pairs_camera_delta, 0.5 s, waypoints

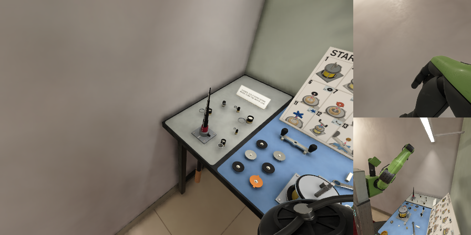R 156 -273 137, -66 20 72, -70 -50 -50, 36, tips 15 12 125, 15 81 125, 6 44 74, -10 40 66. Base. Head -27 44. Camera 518, -2 -71 -70

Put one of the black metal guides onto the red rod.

position x=+8 y=-4 z=+3 rotation rx=-0.3 ry=-0.2 rz=+0.1 grip=+1 thumb thumb_x=+0 thumb_y=+0 thumb_z=+0 index index_x=+0 index_y=+0 index_z=+0 middle middle_x=+0 middle_y=+0 middle_z=+0 ring ring_x=+0 ring_y=+0 ring_z=+0 | base forward=-1 left=+0 turn_left=+0.2 | head pan=+0.2 tilt=-0.4
